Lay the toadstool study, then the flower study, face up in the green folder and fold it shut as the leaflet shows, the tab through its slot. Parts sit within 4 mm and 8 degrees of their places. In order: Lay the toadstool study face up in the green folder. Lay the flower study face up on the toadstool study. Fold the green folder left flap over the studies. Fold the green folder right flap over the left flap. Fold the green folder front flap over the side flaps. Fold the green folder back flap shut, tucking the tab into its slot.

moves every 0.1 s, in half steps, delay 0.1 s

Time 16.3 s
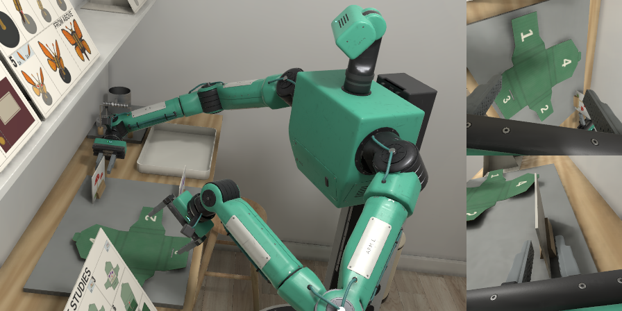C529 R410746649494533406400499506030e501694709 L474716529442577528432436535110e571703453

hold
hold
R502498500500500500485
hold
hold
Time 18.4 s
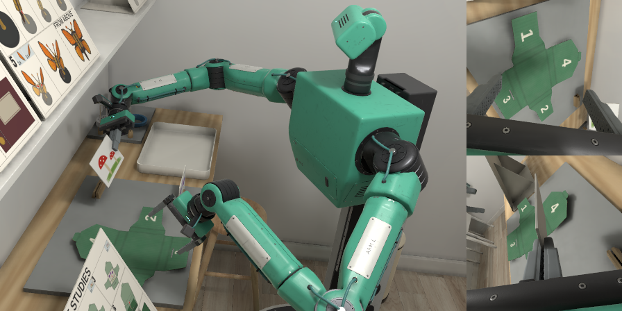C529 R423712629504544411417552522002e504675720 L474716528442577528432436535110e571703453

R563514418507508465500
R563516420507508465500
R563514420507508465500
R563514420507508465500
R561516420507508465500
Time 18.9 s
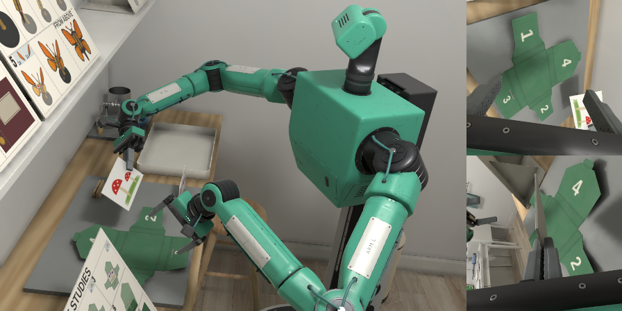C529 R441718605513547413443575532002e501676717 L474716528442577528432436535110e571702453

R557518420507510465500
R551524425507510465500
R540534434507508465500
R529544441507508465500
R515556448507508465500
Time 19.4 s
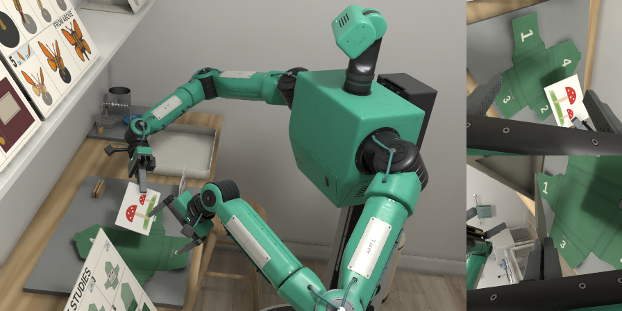C529 R453723587520547414469587540002e494681708 L474716528442577528432436535110e571702453

R508562453507508467500e473532446
R504554461507508471500
R503542472506506479500
R503522486503504488500
hold
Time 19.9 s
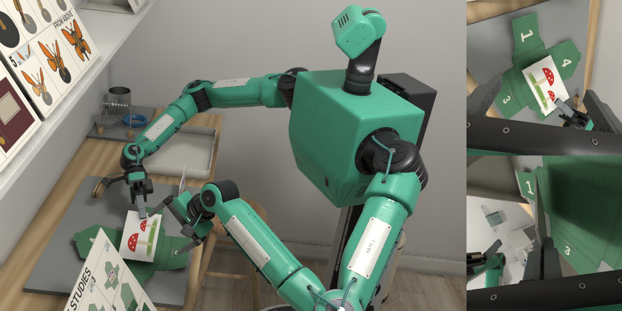C529 R456739574529544415500589546002e489689697 L474716528442577528432436535110e571702453

R502498500
hold
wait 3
R502498502
hold
hold
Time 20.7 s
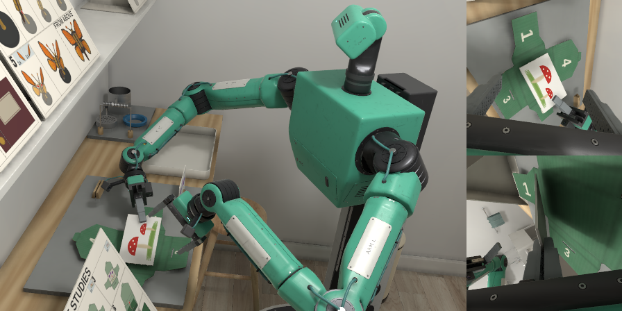C529 R456740573529544415502588547002e488689696 L474716528442577528432436535110e571702453

hold
R504508496
R505514493
R506512495
R504502500498500500538
hold
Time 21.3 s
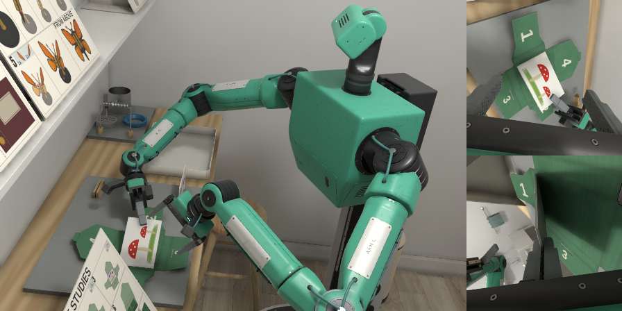C529 R456742573529544415502589546002e488691695 L474716528442577528432436535110e571702453

hold
hold
R502500500504500500500
R502514504514500501500
R503526508524500500500
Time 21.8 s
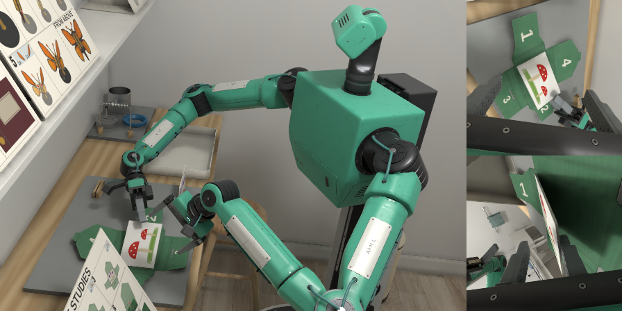C529 R456742573529543415503589546040e489691695 L474716528442577528432436535110e571702453

R503532512526500500500
R502530520518500500500
R504520544510500499500
R506510562
R504500546
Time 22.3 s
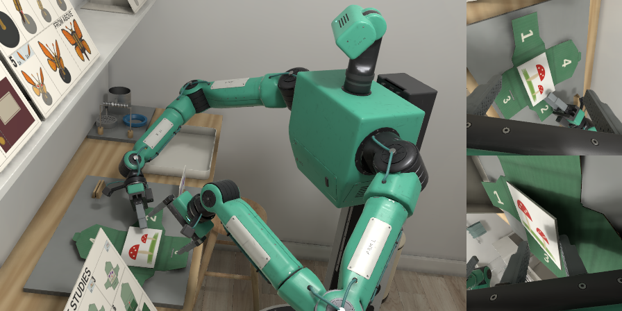C529 R456750578530557423503579561040e487687695 L474716528442577528432436535110e571702453

R504498518
hold
hold
R499474510497496510511
R496446524494494521527
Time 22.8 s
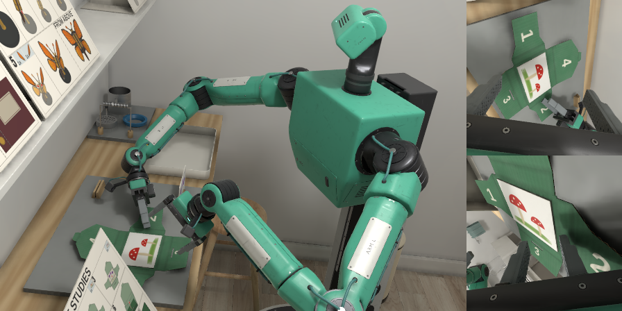C529 R457750584530557424504579561040e489686699 L474716528442577528432436535110e571702453

R493422537493492529500
R494414543491488533508
R500420546489488533500
R507434552489488535500
R515450559489488535500
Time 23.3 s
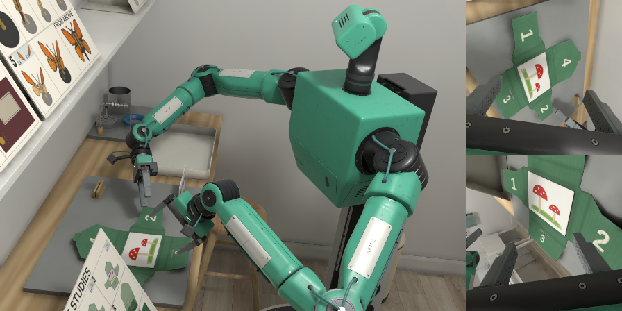C529 R455733594521558422478581555075e495677711 L474716528442577528432436535110e571702453

R524464562489488535500
R530476564489488533500
R532482567489486535496
R532486567489488535500
R534484567491488535494
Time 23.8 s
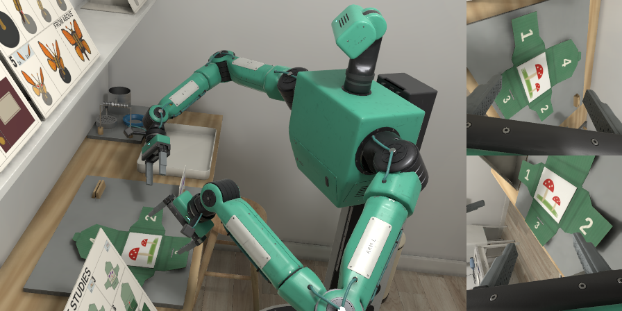C529 R460724609512557418450575545075e511667726 L474716529442577528432436535110e571702453

R534484567491488535500
R534484567489486535497
R534484567489486535500
R534484567489488535500
R534484567489488535500
